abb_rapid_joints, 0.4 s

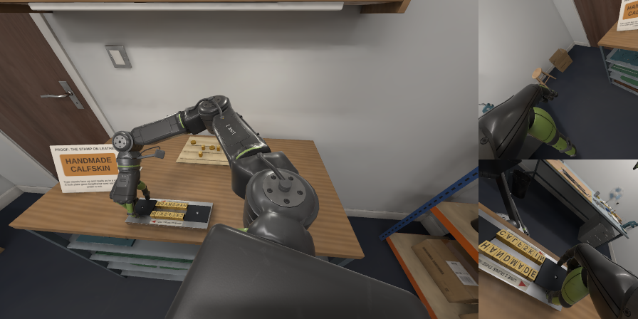R joints 93 52 -108 81 133 -70 -89, 465 -244 49, -2 0 -100, -26 97 0, 36, tips 14 11 124, 15 79 125, 6 45 64, -10 43 57, -21 41 52. L joints 103 82 -53 121 94 -103 39, 350 352 344, 0 0 -100, -100 0 0, 96, tips 15 12 123, 21 -106 124, 4 -106 125, -13 -107 122, -28 -104 102. Torso joints 362. Base. Head -70 42. Camera 50 -78 537, 25 -70 -67, -94 -34 0
T_ROB_R: MoveAbsJ [92.5,51.7,-108.4,80.9,133.1,-70.2,-88.7], vmax, fine, tool0;
T_ROB_R: g_MoveTo 36.2;
T_ROB_R: Set_thumb [13.6,10.7,124.0];
T_ROB_R: Set_index [14.7,79.2,125.1];
T_ROB_R: Set_middle [6.3,44.7,64.3];
T_ROB_R: Set_ring [-10.0,43.0,57.1];
T_ROB_R: Set_little [-21.4,41.0,52.1];
T_ROB_L: MoveAbsJ [102.6,81.6,-52.8,121.3,93.9,-103.0,39.1], vmax, fine, tool0;
T_ROB_L: g_MoveTo 96.0;
T_ROB_L: Set_thumb [15.1,12.0,123.1];
T_ROB_L: Set_index [21.1,-105.7,124.2];
T_ROB_L: Set_middle [4.0,-106.2,125.3];
T_ROB_L: Set_ring [-12.5,-106.9,121.5];
T_ROB_L: Set_little [-28.1,-104.4,102.2];
Set_torso [362.3];
Set_base [0.0,0.0,0.0];
Set_head [-70.0,42.3];

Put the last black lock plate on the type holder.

T_ROB_R: MoveAbsJ [91.2,51.4,-108.2,80.3,132.8,-69.5,-89.4], vmax, fine, tool0;
T_ROB_R: g_MoveTo 21.2;
T_ROB_R: Set_thumb [14.4,19.3,123.5];
T_ROB_R: Set_index [15.3,71.2,124.3];
T_ROB_R: Set_middle [6.3,44.6,64.4];
T_ROB_R: Set_ring [-10.1,43.1,56.9];
T_ROB_R: Set_little [-20.9,40.9,52.3];
Set_base [-0.2,-0.1,0.0];
